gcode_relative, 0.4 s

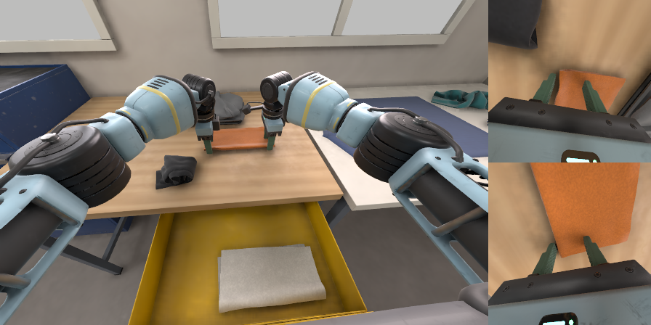R 704 -149 822, 9 -1 -100, 100 1 9, 53. L 704 72 824, 9 1 -100, 100 -1 9, 52. Base. Head -6 46. Camera 225 -8 1210, 70 -7 -72, -10 -99 0

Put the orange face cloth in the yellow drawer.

T1 G91 G1 X-0.2 Y0.0 Z-5.1
T2 G91 G1 X0.1 Y0.1 Z-5.2
